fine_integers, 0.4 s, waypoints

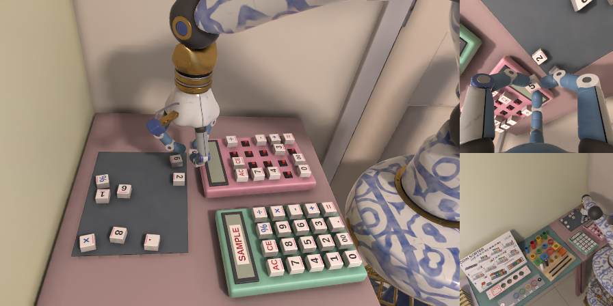R 534 -92 66, 0 0 -100, 34 -94 0, 21, tips 0 -19 133, 14 8 131, -17 11 133. Base. Camera 561 385 505, -16 -73 -67, -99 11 11
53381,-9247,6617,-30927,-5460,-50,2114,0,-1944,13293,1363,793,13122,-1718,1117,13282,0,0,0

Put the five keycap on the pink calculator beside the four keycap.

45548,-10184,6605,-31057,4544,145,671,0,-1680,13163,1337,786,13105,-1456,781,13105,8,-8,-4
